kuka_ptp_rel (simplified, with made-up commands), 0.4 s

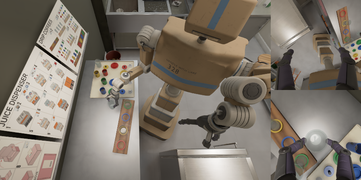R joints -9 -4 24 111 -9 -76 95, 344 -406 139, 40 -14 -91, -33 -95 1, 53, tips 0 -34 146, 0 35 147. L joints 143 6 -122 85 -73 55 -108, 383 143 559, 0 0 -100, 0 -100 0, 126, tips 0 75 146, 0 -74 147. Torso joints 707. Base. Camera 601 -48 1134, -41 -22 -89, -47 88 0

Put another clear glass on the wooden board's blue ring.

R: PTP_REL {A1 -1.83, A2 1.98, A3 -14.25, A4 -1.09, A5 1.71, A6 2.22, A7 -1.89}
R: GRIP(37.9)
